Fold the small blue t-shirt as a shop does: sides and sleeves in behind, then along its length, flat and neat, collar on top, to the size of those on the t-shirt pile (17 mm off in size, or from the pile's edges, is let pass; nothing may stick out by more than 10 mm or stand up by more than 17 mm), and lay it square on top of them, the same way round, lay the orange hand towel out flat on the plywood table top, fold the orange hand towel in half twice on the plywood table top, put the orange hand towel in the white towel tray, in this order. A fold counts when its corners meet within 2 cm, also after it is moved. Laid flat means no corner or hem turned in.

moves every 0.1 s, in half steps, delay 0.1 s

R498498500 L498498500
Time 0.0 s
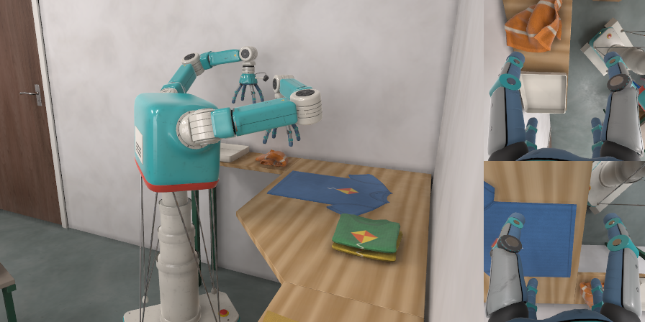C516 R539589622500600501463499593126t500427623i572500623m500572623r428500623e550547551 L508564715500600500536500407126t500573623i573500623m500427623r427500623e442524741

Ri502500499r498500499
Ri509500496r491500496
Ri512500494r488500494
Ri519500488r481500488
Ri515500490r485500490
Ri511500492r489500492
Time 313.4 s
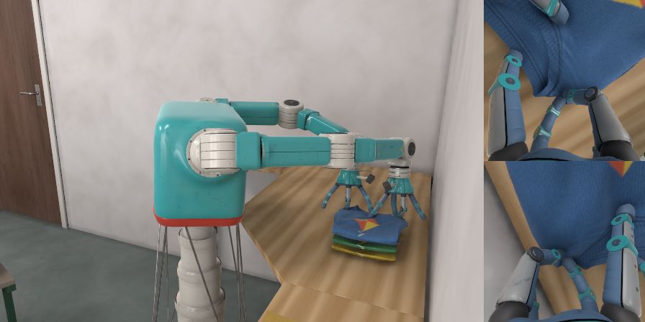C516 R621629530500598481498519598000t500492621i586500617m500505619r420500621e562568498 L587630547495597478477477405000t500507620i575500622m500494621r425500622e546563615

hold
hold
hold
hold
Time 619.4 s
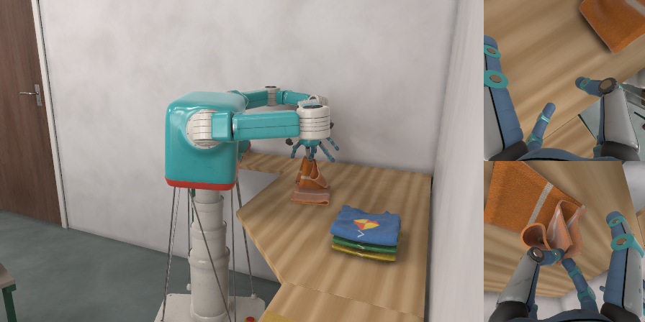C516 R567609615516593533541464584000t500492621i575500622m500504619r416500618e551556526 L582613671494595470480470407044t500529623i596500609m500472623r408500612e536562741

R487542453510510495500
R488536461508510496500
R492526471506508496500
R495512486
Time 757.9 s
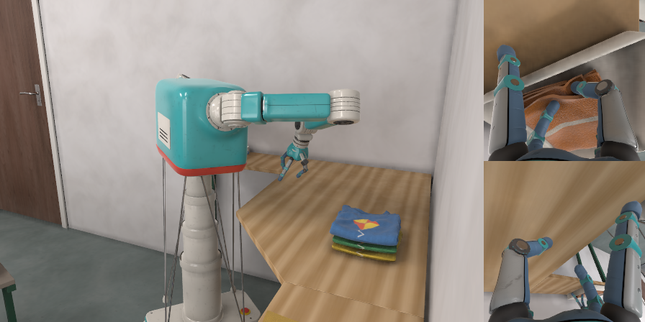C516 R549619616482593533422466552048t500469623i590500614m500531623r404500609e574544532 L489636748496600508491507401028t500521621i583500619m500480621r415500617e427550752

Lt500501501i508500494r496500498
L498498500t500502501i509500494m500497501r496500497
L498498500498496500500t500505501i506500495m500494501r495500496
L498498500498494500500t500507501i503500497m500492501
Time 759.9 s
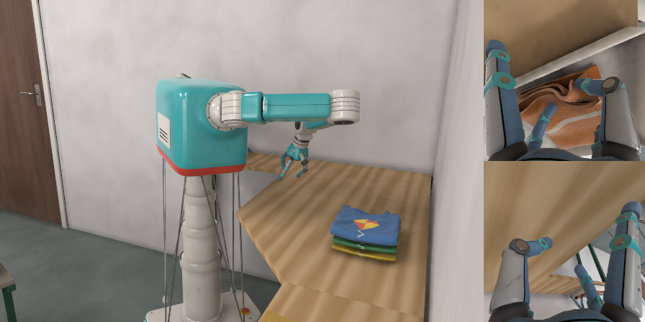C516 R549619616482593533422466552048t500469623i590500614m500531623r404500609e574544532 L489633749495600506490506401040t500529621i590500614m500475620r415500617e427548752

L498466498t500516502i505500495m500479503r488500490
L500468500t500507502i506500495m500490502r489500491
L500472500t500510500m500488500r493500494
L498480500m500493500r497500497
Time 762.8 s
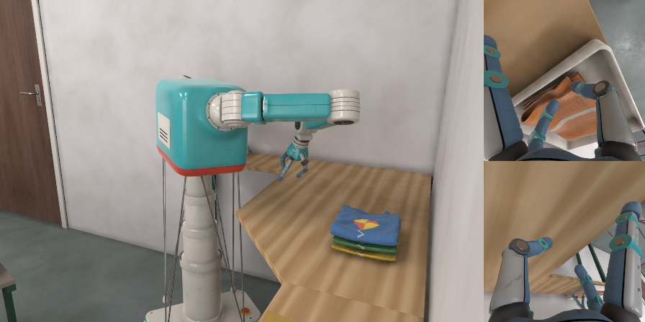C516 R549619616482593533422466552048t500469623i590500614m500531623r404500609e574544532 L490631741490599513468509406027t500521623i596500608m500481622r405500610e430551753

L498504500
hold
Li501500499
L500498500
L500500500
L498506500
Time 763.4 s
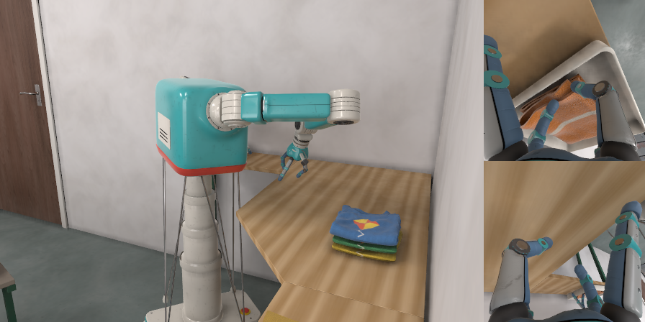C516 R549619616482593533422466552048t500469623i590500614m500531623r404500609e574544532 L489633741490599513469509406028t500521623i596500608m500480623r405500610e430552753

L498512500
L498516498
L500512498
L500506500
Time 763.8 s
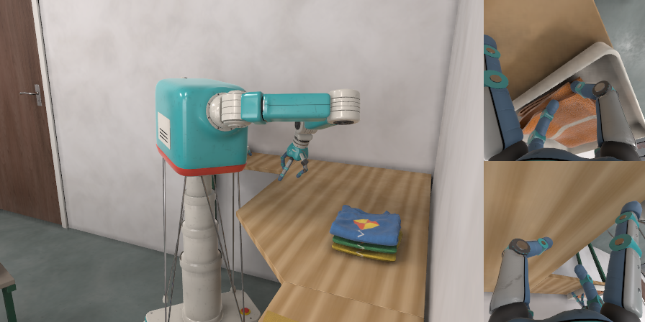C516 R549619616482593533422466552048t500469623i590500614m500531623r404500609e574544532 L489635741490599513469509406028t500521623i597500608m500480623r405500610e431553753

hold
L498498500
Lt500499499m500502499r499500499
Lt500494498i497500502m500510496
Lt500489495i495500504m500517492r503500502
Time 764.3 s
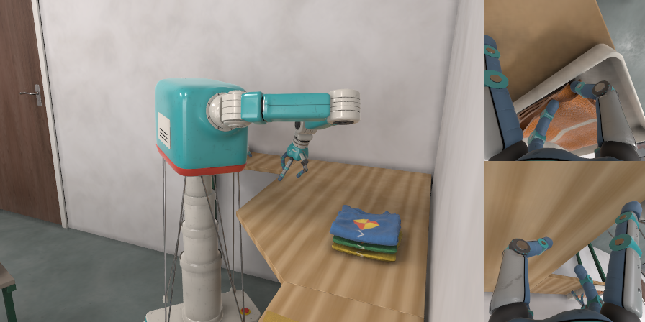C516 R549619616482593533422466552048t500469623i590500614m500531623r404500609e574544532 L490636741490599513469509406024t500519622i596500609m500482622r406500610e431554753

Lt500486494i495500504m500520490r505500504
Lt500485492i495500504m500521487r505500504
L498498498t500488494i495500504m500516490r504500503
Lt500486492i495500504m500518487
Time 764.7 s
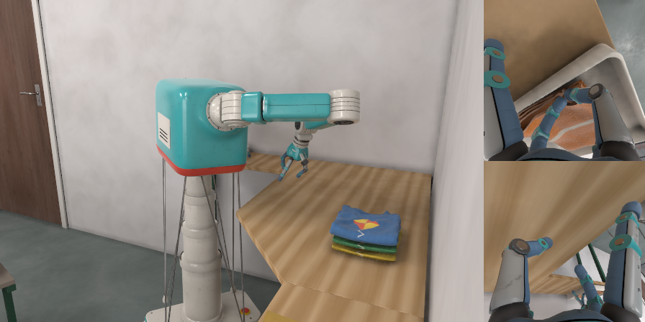C516 R549619616482593533422466552048t500469623i590500614m500531623r404500609e574544532 L490636741490599513469509406000t500509618i591500613m500496616r412500616e431554753

L498498498t500486491i494500504m500519486r502500501
L498496496t500483489i494500504m500522483
Li494500503
L498496498t500483490i494500503m500521485r498500499
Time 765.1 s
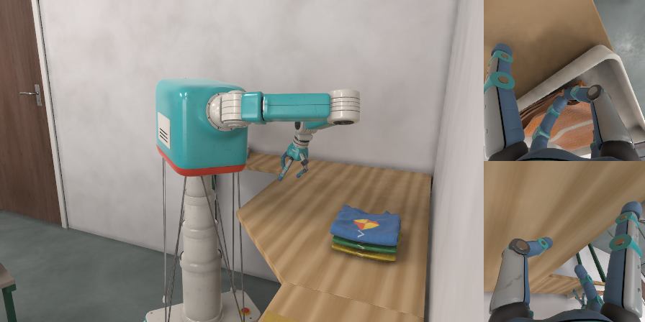C516 R549619616482593533422466552048t500469623i590500614m500531623r404500609e574544532 L489636740490599513468509406000t500509620i585500617m500496617r418500619e431554753

Lt500482488i494500503m500522483
Lt500480486m500525479
Lt500480485i496500502m500526478
L498496500i496500502m500526477
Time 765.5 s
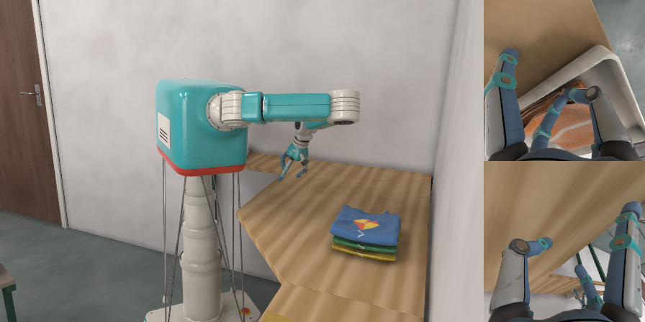C516 R549619616482593533422466552048t500469623i590500614m500531623r404500609e574544532 L489636740490599513469509406000t500508621i579500620m500496619r416500618e431554753

Lt500480484
hold
L500496498
hold
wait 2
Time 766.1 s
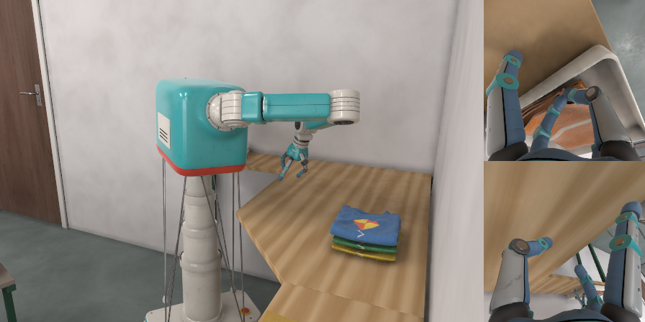C516 R549619616482593533422466552048t500469623i590500614m500531623r404500609e574544532 L489636740490599513469509406000t500508620i575500622m500496619r415500618e431554753

L496496498
L494492498
L492490496
L492492494
L490496493
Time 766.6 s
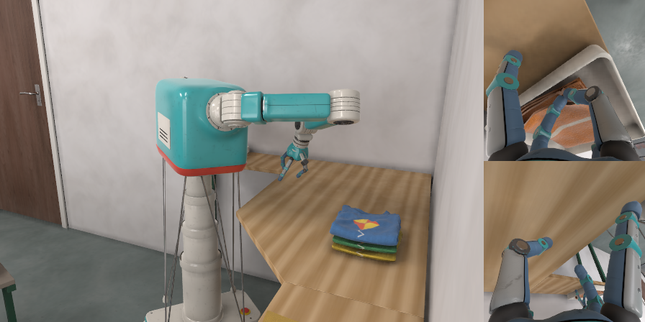C516 R549619616482593533422466552048t500469623i590500614m500531623r404500609e574544532 L488635739490599513469509406000t500508620i575500622m500496619r415500618e430553753

L490498495
L490498495
L494498496
L496498498
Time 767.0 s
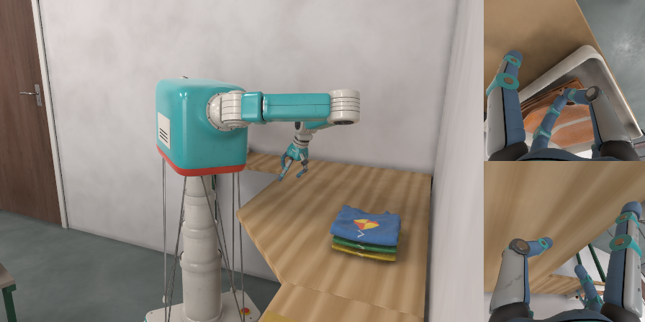C516 R549619616482593533422466552048t500469623i590500614m500531623r404500609e574544532 L486635738490599513469509406000t500508620i575500622m500496619r415500618e429552753

hold
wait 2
L498500496t500481486m500525479
L496502494t500483489m500522483
L496502494t500487491m500518487
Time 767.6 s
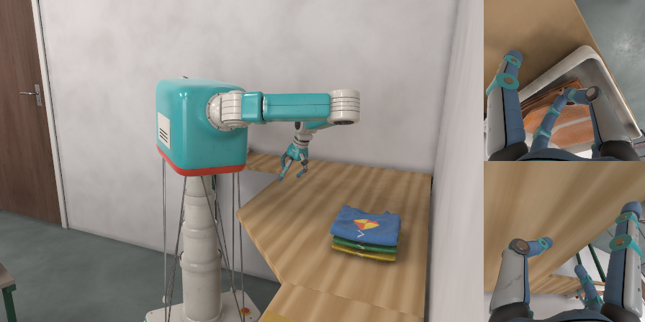C516 R549619616482593533422466552048t500469623i590500614m500531623r404500609e574544532 L486635738490599513469509406000t500508621i575500622m500496619r415500618e429552753

L496500494t500488493m500515490
L496498494t500492495i505500498m500510493r497500498
L496498496t500501499i514500492m500498500r496500497
L496496496t500507502i516500491m500490504r491500493
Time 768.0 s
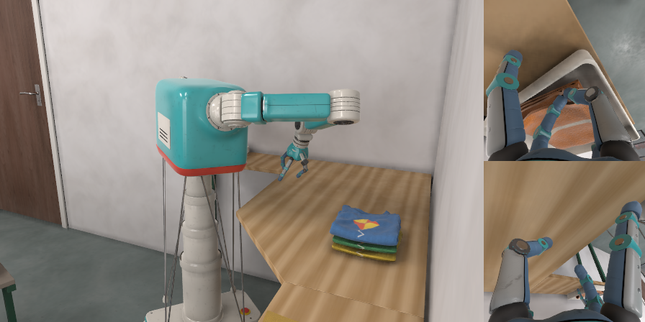C516 R549619616482593533422466552048t500469623i590500614m500531623r404500609e574544532 L486636737490599513469509406000t500508621i578500621m500496619r414500617e429552753

L496496494t500508502i514500491m500487504r493500494
L498494496t500508503i510500492m500487504
L498490498t500505501m500492502r496500497
L498482498t500504500m500495500
